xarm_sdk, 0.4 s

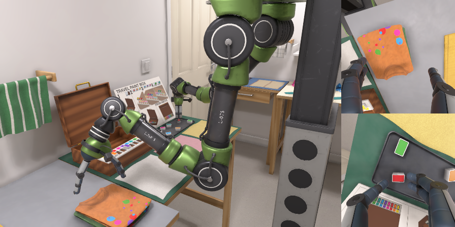R 660 -477 42, -1 -1 -100, -51 86 0, 38, tips 0 -28 145, 12 27 147, -12 27 146. L 417 399 158, 0 0 -100, 34 94 0, 126, tips 0 75 145, 12 -74 147, -12 -74 147. Base. Camera -167 873 640, 52 -78 -34, -84 -54 -2
right.set_servo_cartesian([659.9, -477.3, 42.0, -179.9, -0.6, -149.5])
right.set_gripper_position(259)
right.move_thumb(0.0, -28.5, 145.3)
right.move_index(11.5, 26.9, 146.7)
right.move_middle(-11.5, 27.2, 146.5)
left.set_servo_cartesian([417.5, 399.1, 157.8, -179.9, 0.1, 159.9])
left.set_gripper_position(850)
left.move_thumb(0.0, 75.2, 145.4)
left.move_index(11.5, -74.1, 146.5)
left.move_middle(-11.5, -74.1, 146.5)
base.move(0.0, 0.0, 0.0)

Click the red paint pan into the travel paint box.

right.set_servo_cartesian([659.5, -475.6, 42.0, -179.9, -0.6, -149.5])
right.set_gripper_position(260)
right.move_thumb(0.0, -29.3, 145.3)
right.move_index(11.5, 27.4, 146.6)
right.move_middle(-11.5, 26.9, 146.4)
left.set_servo_cartesian([417.5, 399.2, 157.8, -179.8, 0.1, 159.9])
